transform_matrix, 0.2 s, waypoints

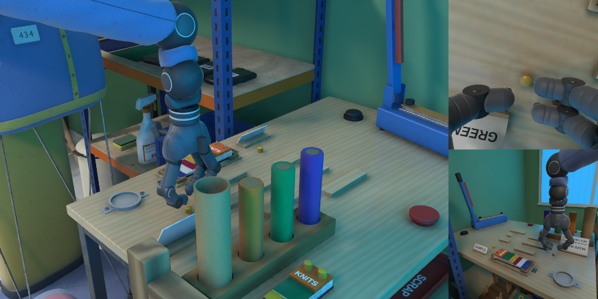R 745 -71 38, 0 -1 -100, -8 100 -1, 17, tips 0 -21 158, 15 19 160, -15 19 160. Camera 1415 -709 603, -60 67 -44, 75 66 -2
matrix: -0.997 -0.076 -0.002 0.745 -0.076 0.997 -0.006 -0.071 0.002 -0.006 -1.000 0.038; gripper: 0.017; thumb: 0.000 -0.021 0.158; index: 0.015 0.019 0.160; middle: -0.015 0.019 0.160

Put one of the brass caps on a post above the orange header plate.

matrix: -0.990 -0.142 -0.001 0.739 -0.142 0.990 0.005 -0.072 0.000 0.005 -1.000 0.006; middle: -0.015 0.018 0.160
